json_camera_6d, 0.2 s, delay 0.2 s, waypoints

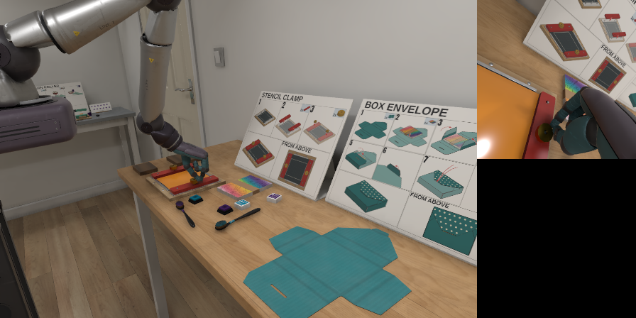R -129 61 1034, 11 94 31, 93 -21 31, 0, tips 10 47 120, 16 56 125, 7 44 68, -10 41 61, -21 40 55. Base. Camera 419, -8 -94 -32
{"arm": {"position": [-0.129, 0.061, 1.034], "rotation": [-0.359, -0.258, 0.897, 0.927, -0.208, 0.312], "gripper": 0.000, "thumb": [0.010, 0.047, 0.120], "index": [0.016, 0.056, 0.125], "middle": [0.007, 0.044, 0.068], "ring": [-0.010, 0.041, 0.061], "little": [-0.021, 0.040, 0.055]}, "base": [0.000, 0.000, 0.000]}

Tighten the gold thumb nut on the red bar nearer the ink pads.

{"arm": {"position": [-0.129, 0.061, 1.034], "rotation": [-0.367, -0.262, 0.892, 0.925, -0.202, 0.322], "gripper": 0.000, "thumb": [0.015, 0.038, 0.123], "index": [0.016, 0.056, 0.124], "middle": [0.007, 0.044, 0.068], "ring": [-0.010, 0.042, 0.060], "little": [-0.021, 0.040, 0.056]}, "base": [0.000, 0.000, 0.000]}
